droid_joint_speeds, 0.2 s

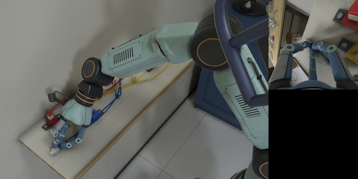R joints -13 19 96 51 46 80, 517 269 13, 14 65 -75, -16 -73 -66, 7, tips 0 -21 147, 7 0 142, -6 0 141. Torso joints 112. Base. Camera 65 558 728, 39 -60 -70, -84 -55 0

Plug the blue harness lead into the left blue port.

[0.00, -0.10, 0.00, -0.10, 0.02, -0.06, 1.00, 0.000, 0.000, 0.000, 0.000, 0.000, 0.000, 0.000, 0.000, 0.000, 0.000, 0.000, 0.000, 0.00]
